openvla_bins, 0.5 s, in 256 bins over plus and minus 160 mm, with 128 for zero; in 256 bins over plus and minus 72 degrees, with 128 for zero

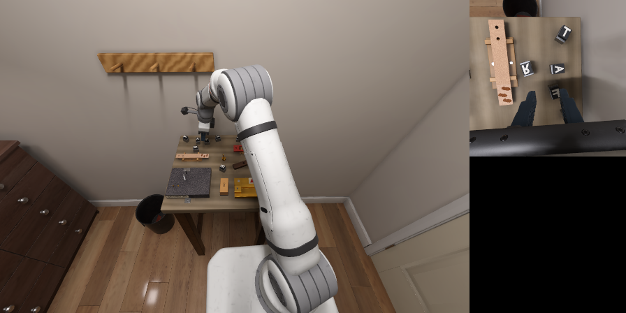R -156 -105 889, -20 52 83, -4 -85 53, 35. Camera 678, 0 -66 -75

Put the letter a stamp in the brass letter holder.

98 121 156 111 115 135 81
